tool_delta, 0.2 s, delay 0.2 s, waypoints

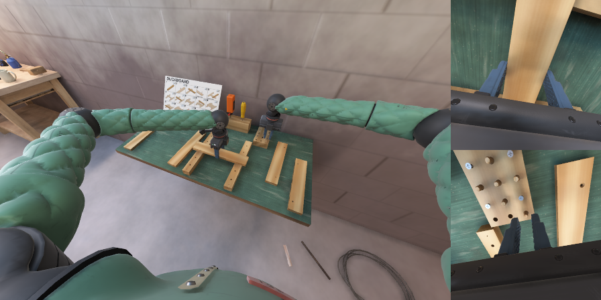R 241 566 655, 0 100 0, 92 0 -39, 19. L -31 594 560, 0 100 1, 39 0 92, 57. Base. Head 11 45. Camera 647, 0 72 70, 100 0 0

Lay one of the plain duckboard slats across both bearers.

R500500500500501501500 L500500506500499501490 B500500500 E500500
